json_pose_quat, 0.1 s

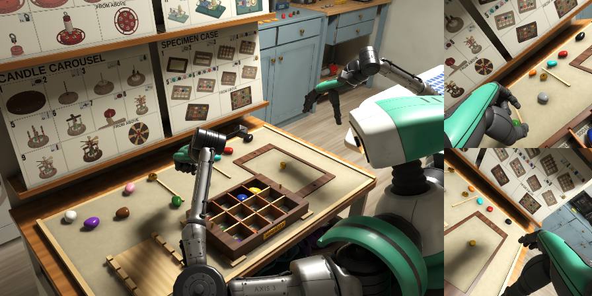R 497 -255 185, 2 1 -100, 100 1 2, 96, tips 15 -12 123, 21 106 124, 4 106 125, -13 107 122, -28 104 102. L 616 165 102, 8 -13 -99, -97 23 -11, 18, tips 15 -24 124, 15 -71 125, 6 -44 74, -10 -41 65, -22 -40 59. Base. Camera -51 763 709, 60 -62 -50, -72 -70 1
{"right": {"position": [0.497, -0.255, 0.185], "rotation": [0.003, 0.704, 0.710, 0.008], "gripper": 0.096, "thumb": [0.015, -0.012, 0.123], "index": [0.021, 0.106, 0.124], "middle": [0.004, 0.106, 0.125], "ring": [-0.013, 0.107, 0.122], "little": [-0.028, 0.104, 0.102]}, "left": {"position": [0.616, 0.165, 0.102], "rotation": [0.009, 0.615, -0.784, 0.078], "gripper": 0.018, "thumb": [0.015, -0.024, 0.124], "index": [0.015, -0.071, 0.125], "middle": [0.006, -0.044, 0.074], "ring": [-0.010, -0.041, 0.065], "little": [-0.022, -0.040, 0.059]}, "base": [0.000, 0.000, 0.000]}

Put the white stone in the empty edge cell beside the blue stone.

{"left": {"position": [0.648, 0.214, 0.101], "rotation": [0.009, 0.690, -0.717, 0.096], "index": [0.015, -0.070, 0.125], "ring": [-0.010, -0.041, 0.066], "little": [-0.022, -0.039, 0.060]}}
